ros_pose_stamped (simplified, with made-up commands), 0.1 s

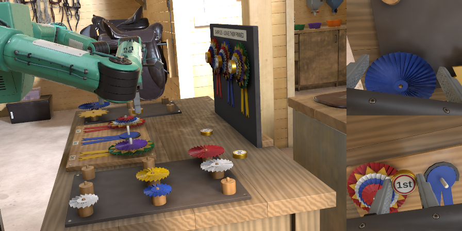R 484 -48 969, 1 -1 -100, -2 -100 1, 39. L 372 331 943, 0 0 -100, -26 -97 0, 110. Base. Camera 402 -1429 1281, 14 96 -24, 98 -17 -8
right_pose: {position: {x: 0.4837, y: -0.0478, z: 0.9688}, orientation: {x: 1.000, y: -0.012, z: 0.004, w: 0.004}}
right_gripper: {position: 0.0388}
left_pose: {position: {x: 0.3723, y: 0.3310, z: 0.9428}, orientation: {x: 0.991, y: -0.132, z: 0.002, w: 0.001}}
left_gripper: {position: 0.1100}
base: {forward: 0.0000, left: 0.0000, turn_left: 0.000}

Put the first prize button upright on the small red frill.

right_pose: {position: {x: 0.4604, y: -0.0063, z: 0.9685}, orientation: {x: 1.000, y: 0.012, z: 0.002, w: 0.000}}
right_gripper: {position: 0.0001}
left_pose: {position: {x: 0.3731, y: 0.3305, z: 0.9416}, orientation: {x: 0.991, y: -0.132, z: 0.003, w: 0.000}}
base: {forward: 0.0001, left: -0.0001, turn_left: 0.000}
